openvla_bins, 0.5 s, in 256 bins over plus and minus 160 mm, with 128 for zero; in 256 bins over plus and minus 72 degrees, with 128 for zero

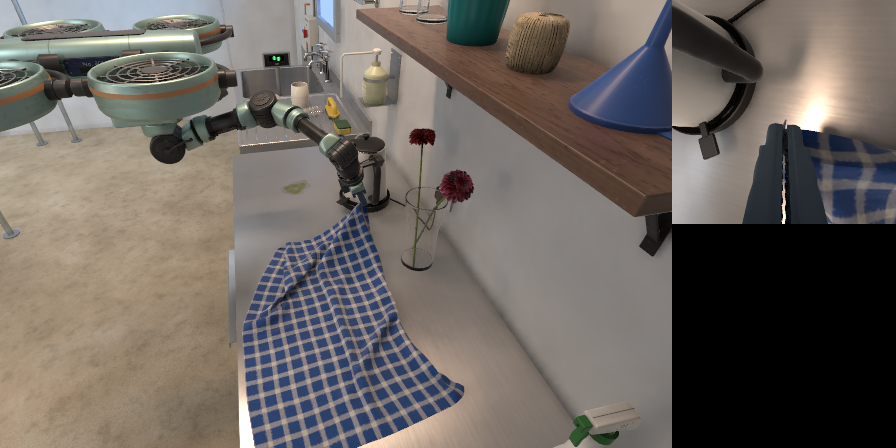R 83 -69 1177, 27 43 86, 27 83 -50, 2. Camera 784, -1 -79 -61

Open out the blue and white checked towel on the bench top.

130 103 112 128 128 128 9
